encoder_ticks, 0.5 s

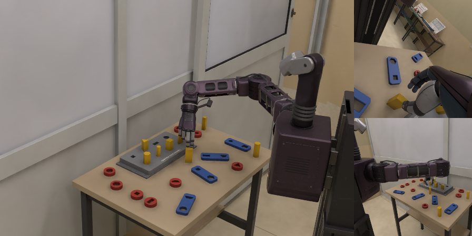R joints 87 69 -94 85 126 -80 -89, 438 -302 91, 1 0 -100, -17 99 -1, 25, tips 13 20 105, 20 58 106, 6 58 105, -9 34 55, -18 33 49. Torso joints 601. Base. Camera 111 1399 1051, 20 -87 -44, -97 -24 5
3035,2830,980,3018,3484,1139,1038,25,13,20,105,20,58,106,6,58,105,-9,34,55,-18,33,49,601,0,0,2048

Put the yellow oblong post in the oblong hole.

3070,2825,920,3016,3502,1152,1018,26,13,20,105,20,58,106,6,58,105,-9,34,55,-17,33,50,601,0,0,2048
